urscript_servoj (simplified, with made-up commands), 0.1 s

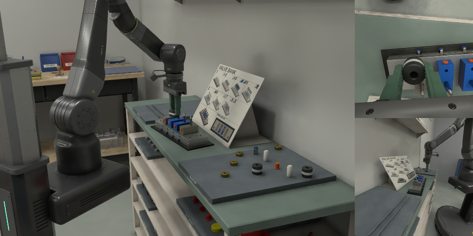R joints 2 28 97 0 55 24, 480 -85 141, -1 -1 -100, 43 90 -1, 30. Torso joints 492. Base. Camera -715 -1007 548, 76 58 -28, 60 -80 -3
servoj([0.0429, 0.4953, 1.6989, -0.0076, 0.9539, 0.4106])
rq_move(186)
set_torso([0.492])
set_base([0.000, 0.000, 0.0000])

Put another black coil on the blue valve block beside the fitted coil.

servoj([-0.0229, 0.5595, 1.5832, -0.0035, 1.0029, 0.4741])
rq_move(255)
